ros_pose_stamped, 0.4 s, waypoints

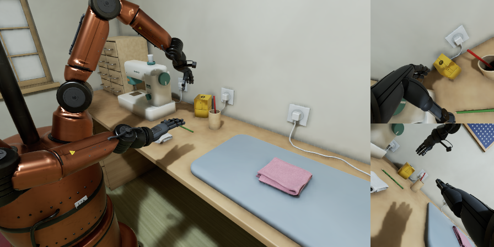R 267 387 108, -11 55 -83, 3 84 55, 25, tips 47 87 62, 22 120 81, 4 129 85, -15 122 81. L 82 673 217, 1 0 -100, 45 -89 1, 81, tips 12 18 99, 18 -97 100, 3 -98 101, -11 -98 98. Camera 845 -27 523, -67 59 -44, 68 74 -5
right_pose: {position: {x: 0.2667, y: 0.3871, z: 0.1079}, orientation: {x: 0.003, y: -0.957, z: -0.286, w: 0.055}}
right_gripper: {position: 0.0247}
right_thumb: {thumb_x: 0.0466, thumb_y: 0.0874, thumb_z: 0.0624}
right_index: {index_x: 0.0224, index_y: 0.1203, index_z: 0.0809}
right_middle: {middle_x: 0.0040, middle_y: 0.1290, middle_z: 0.0854}
right_ring: {ring_x: -0.0147, ring_y: 0.1219, ring_z: 0.0814}
left_pose: {position: {x: 0.0824, y: 0.6728, z: 0.2167}, orientation: {x: 0.973, y: 0.229, z: 0.004, w: 0.003}}
left_gripper: {position: 0.0806}
left_thumb: {thumb_x: 0.0122, thumb_y: 0.0181, thumb_z: 0.0988}
left_index: {index_x: 0.0175, index_y: -0.0968, index_z: 0.0996}
left_middle: {middle_x: 0.0031, middle_y: -0.0982, middle_z: 0.1010}
left_ring: {ring_x: -0.0106, ring_y: -0.0975, ring_z: 0.0976}

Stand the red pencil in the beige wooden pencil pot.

finished: true
